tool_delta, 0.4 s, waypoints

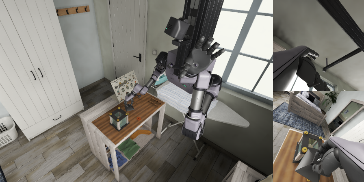R -76 1089 1177, 0 100 0, -95 0 -31, 26, tips 14 25 124, 22 66 125, 5 66 125, -12 43 56, -28 40 51. L 171 195 416, -43 -25 -87, -40 91 -7, 96, tips 15 12 123, 26 -105 124, 5 -106 125, -16 -106 122, -40 -102 103. Base. Camera 1322, 0 61 79, 100 0 0

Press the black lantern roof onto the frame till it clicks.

R523605495500500452485t503528491i499485495m500488495r500500500l500499500 L500500500500500500500 B500500500
